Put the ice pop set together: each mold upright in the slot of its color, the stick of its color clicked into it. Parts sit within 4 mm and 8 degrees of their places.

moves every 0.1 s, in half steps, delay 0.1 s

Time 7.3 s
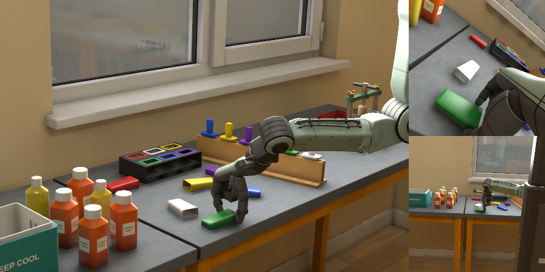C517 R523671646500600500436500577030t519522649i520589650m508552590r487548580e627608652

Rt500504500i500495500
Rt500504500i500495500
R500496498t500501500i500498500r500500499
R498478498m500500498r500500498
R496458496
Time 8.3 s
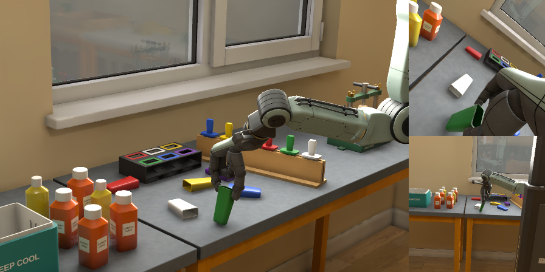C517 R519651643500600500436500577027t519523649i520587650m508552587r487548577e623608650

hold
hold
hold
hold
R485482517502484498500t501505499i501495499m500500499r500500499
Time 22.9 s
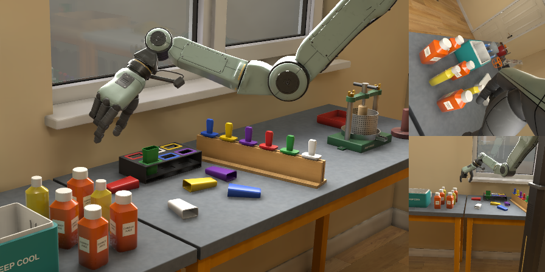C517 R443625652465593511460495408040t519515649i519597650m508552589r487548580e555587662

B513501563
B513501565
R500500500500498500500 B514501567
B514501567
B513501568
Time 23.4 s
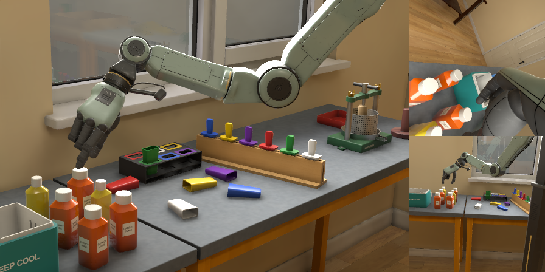C517 R440625605463593501486496401040t519515649i519597650m508552589r487548580e545587643

B513501568
B514501568
B514501566
B513501565
B512501563
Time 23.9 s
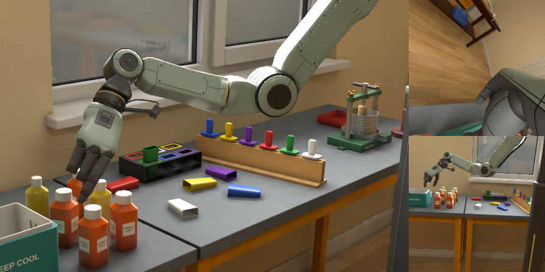C517 R450625558464593492512496401040t519515649i519597650m508552589r487548580e541587622

B512501561
B512501559
B511501556
B510501553
B510501549
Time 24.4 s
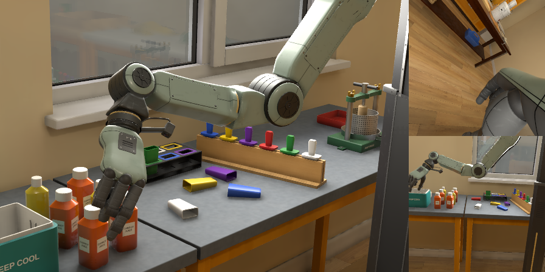C517 R468625520467593484534496406040t519515649i519597650m508552589r487548580e542587604

R500498502 B509501545
B508501540
B507501536
B507501532
B506501527
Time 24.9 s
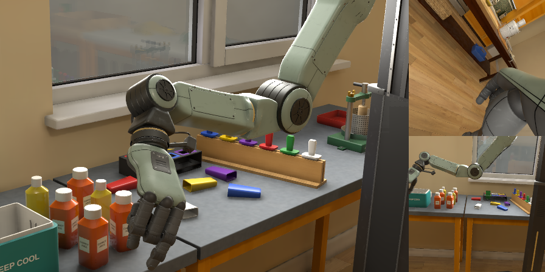C517 R485625498470593479548496412040t519515649i519597650m508552589r487548580e545587591

R498500502 B504501521
B503501516
R498500502500502500500 B502501511
R500500502 B501500505
hold
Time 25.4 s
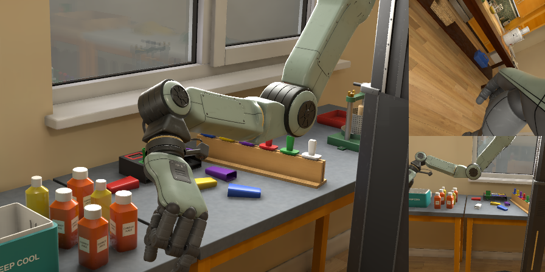C517 R491625491471593478552496415040t519515649i519597650m508552589r487548580e547587587

hold
R501500506500502500500
R501498532502508498500
R499496562502516496500
R499500586504522496500
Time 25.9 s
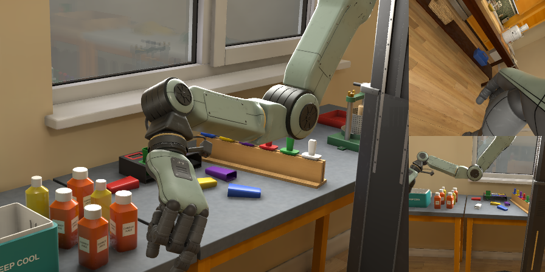C517 R491625498471594480546496411040t519515649i519597650m508552589r487548580e550591592

R498504598504526496500
R499508600503526494500
R499512600503526494500
R498514598503526494500
R498514598503526494500
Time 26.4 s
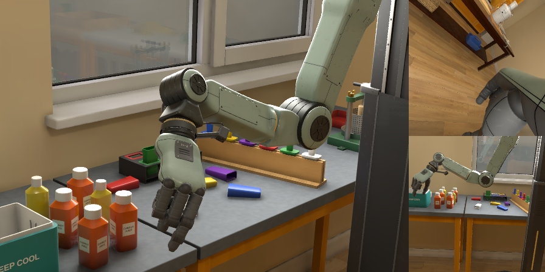C517 R491627526472595489523496403040t519515649i519597650m508552589r487548580e560601609

R499512600503526494500
R499512600503526494500
R499514600503526494500
R499516600503526494500
R497516601503528494500
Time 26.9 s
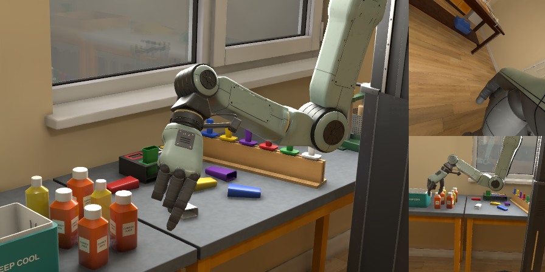C517 R491631555476597497497496400040t519515649i519597650m508552589r487548580e573606623

R497516601503528494500
R497516601501526492500
R497518601501526492500
R497518601501526494500
R497518601501526494500
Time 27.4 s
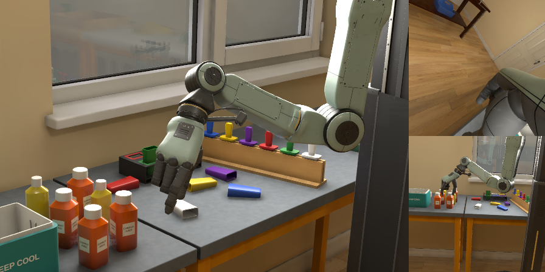C517 R491635583483598502472497404040t519515649i519597650m508552589r487548580e584608630

R497518601501526494500
R497520601501528494500
R497522603499528494500
R497520603499526494500
R499522600499526494500
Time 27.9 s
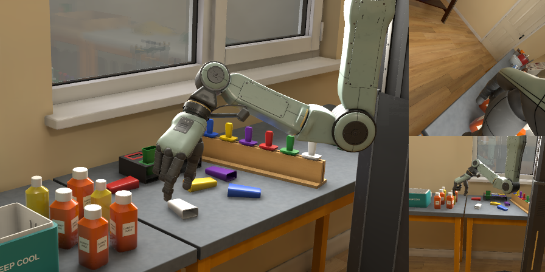C517 R491640611489599504448498414040t519515649i519597650m508552589r487548580e591608631

R497522601499526494500
R497524601499526494500
R497526601499526494500
R497528601499526494500
R496532599499528494500
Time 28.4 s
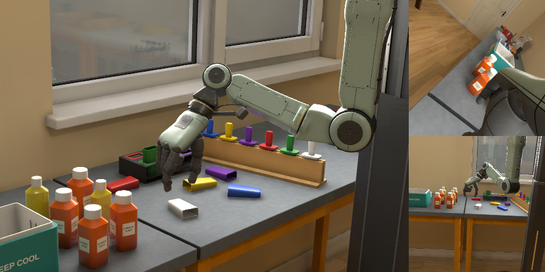C517 R492647639496600502428498430040t519515649i519597650m508552589r487548580e590608631

R496538595499526494500
R497544587498524496500
R497548564498522498500
R497548538500516498500
R499530516502510498500
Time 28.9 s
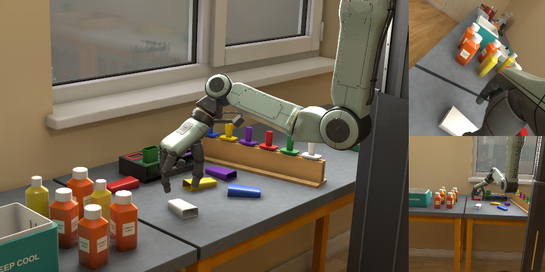C517 R491659659500600499415499447040t519515649i519597650m508552589r487548580e587608633

hold
R500500500
hold
R502502498t500502500i500498500
R512510479t500505500i500495500
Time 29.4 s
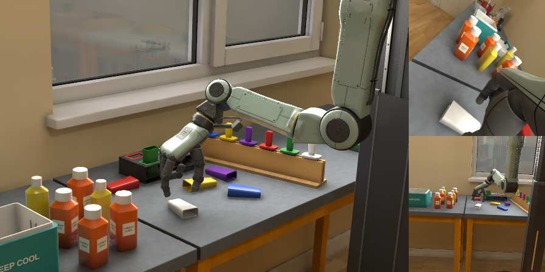C517 R492660659500600500414500449040t519515649i519597650m508552589r487548580e587608633

R523518460
R523530460t500504500i500495500
R518538470t500504500i500494500
R509538485i500494500
R502532498500498500500t500504500i500494500
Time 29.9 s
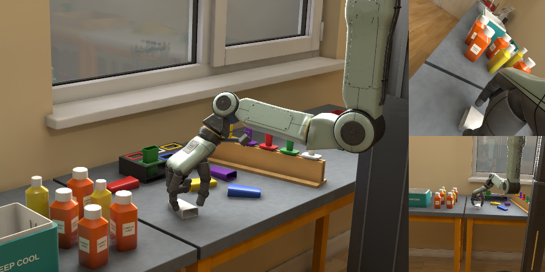C517 R496669650500600500414500449029t519522649i519588650m508552589r487548580e595608629

R498518500t500504500i500494500
Rt501500500i500497500
Ri500498499m500500499r500500499
Rt500501500r500500498
R500496502m500500498
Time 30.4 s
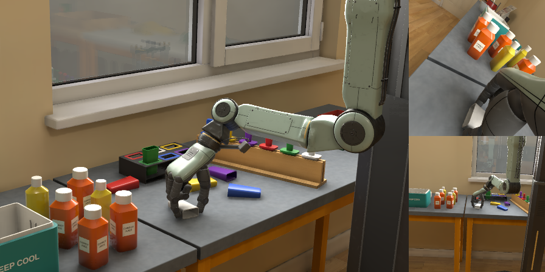C517 R496671650500600500415500448028t520521649i520585650m508552588r487548579e594608629

R498478504
R496458504
R495438508
R491426513
R489428517
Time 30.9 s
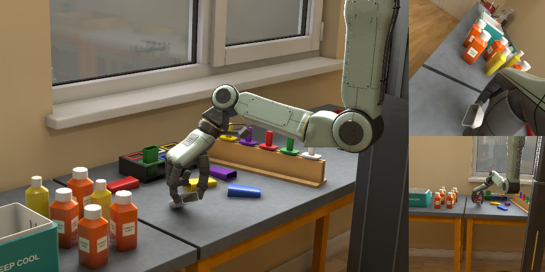C517 R495658653500600501415500448028t519522649i520585650m508552587r487548578e592608630

R489442517
R493466511
hold
hold
hold
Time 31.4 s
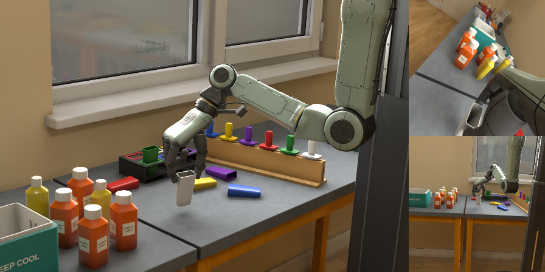C517 R494649655500600500415500448028t519522649i520585650m508552587r487548578e589608632

R499480506498518500500t500504499i500498500r500500499
R495458514498538500500t501508499i501494499m500500497r500501497
R492450529498550498500i501493499m500500496r500500496
R487448541496556498500t500508499i501492499m500500496
R483454556496560500500i501492499m500500496r500500497
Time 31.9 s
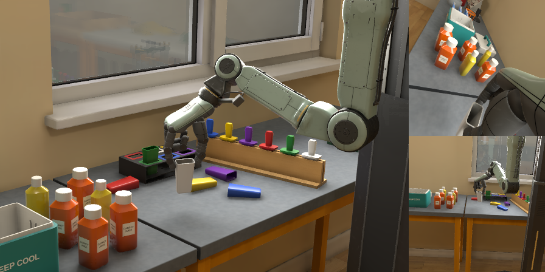C517 R492639661501600497402500481026t519523649i520585650m508552583r487549574e591608631

R479462562498562500500m500500496r500501497
R480470566498562500500m500500496r500501497
R480474568498562500500t501508499m500500496r500501497
R480476570498562502500
R480480570498562502500m500501498r500501498
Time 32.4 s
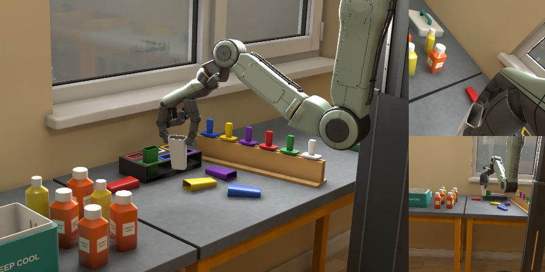C517 R487630679497600494409500541026t519523649i520585650m508552577r487550569e585608634

R480484570498562502500
R478488570498562502500m500501499r500501498
R478490570500562502500
R478490570500562502500
R478492570500562502500
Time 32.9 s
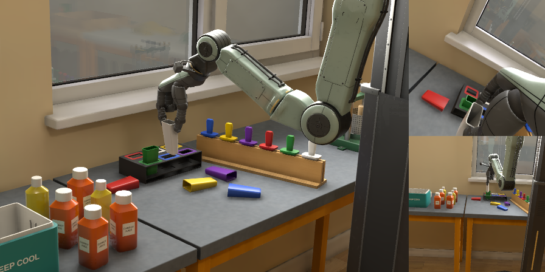C517 R481626699491599495448500585027t519523649i520585650m508554576r487551567e574606640

R478494570500562502500
R478496570500562502500
R478500570502562502500
R478504570502562502500
R478506570502562502500
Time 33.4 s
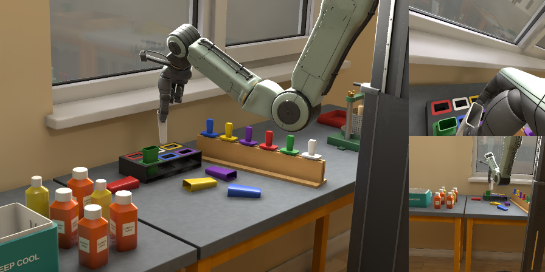C517 R475626720486599501506499600027t519523649i520585650m508554576r487551567e556600650

R480510568502560502500
R479516564502558502500
R483522556502554502500
R486526545502548502500
R489532533502540502500
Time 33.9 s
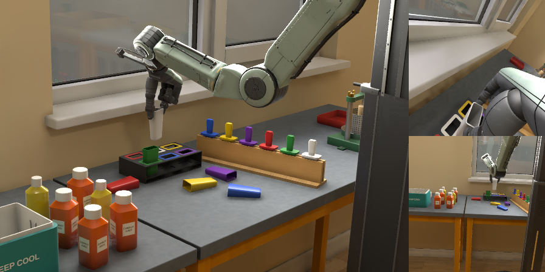C517 R470631737487599510556499583027t519523649i520585650m508554576r487551567e537588661

R494538519502532502500
R499534506502522502500
R500516500
R500502500
hold
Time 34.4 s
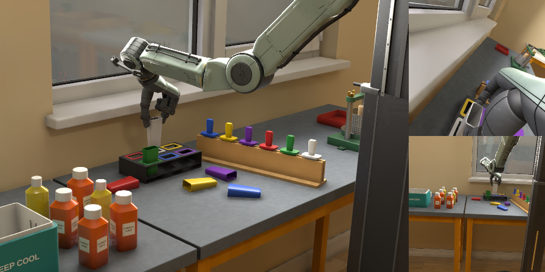C517 R469638739488598513569499572027t519523649i520585650m508554576r487551567e532583664

hold
R500514498504500500500
R500530496506500499500
R500542496
R502546498
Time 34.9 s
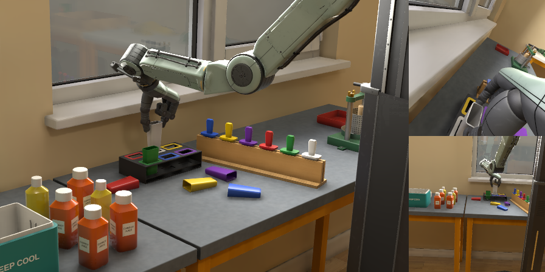C517 R469643739488598516569497572027t519523649i520585650m508554576r487551567e532584663

R502542500
R500536502
R500520500
hold
hold
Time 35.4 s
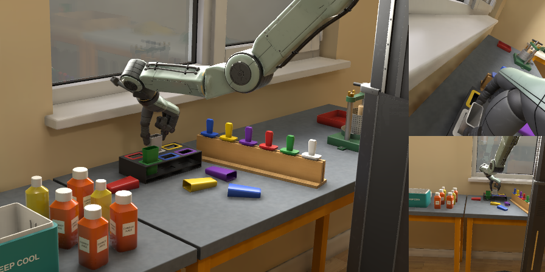C517 R469651739488598516569497572027t519523649i520585650m508554576r487551567e532583664

R500500500
hold
hold
R500502500t501506499i501494499
R500506500t500502500i500498500
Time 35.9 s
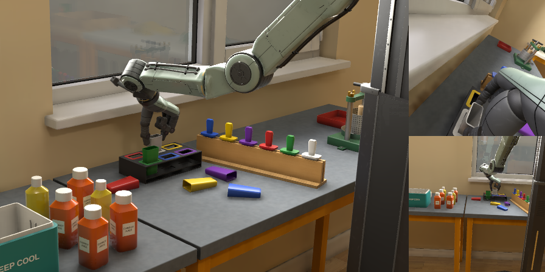C517 R469652739488598516569497572027t519523649i520585650m508554576r487551567e532583664

R500506500t500499500i500501500
R500504500
Rt500499500i500501500
Rt500499500i500501500
R502498498t500497500i500503500
